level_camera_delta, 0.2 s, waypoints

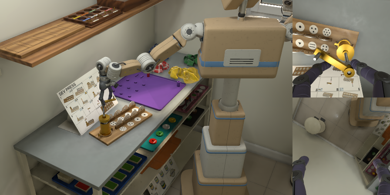R 909 868 2100, 0 100 0, -100 0 2, 126, tips 0 -74 146, 0 74 147. L -235 1036 1620, -1 100 0, -46 0 -89, 38, tips 0 27 146, 0 -28 147. Base. Camera 1285, 0 53 85, 100 0 0

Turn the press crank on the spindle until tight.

R500500500i500500500 L501499489500558500497t500500499i500503500 B500500500
